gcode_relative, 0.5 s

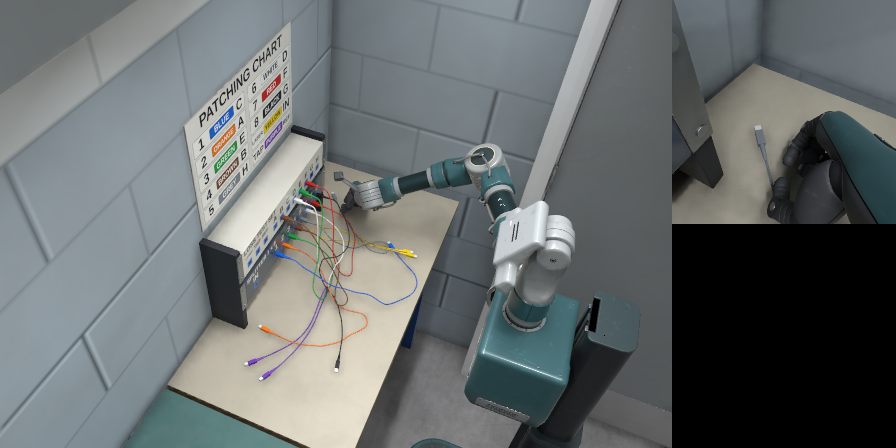R 606 -501 17, 45 7 -89, 11 -99 -2, 5, tips 17 33 106, 18 62 108, 6 44 74, -10 40 66, -21 39 60. Base. Camera 146 774 1345, 25 -65 -72, -92 -39 4

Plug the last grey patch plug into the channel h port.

G91 G1 X10.7 Y1.3 Z-17.5 A-0.7 B-1.2 C0.2 S5.1
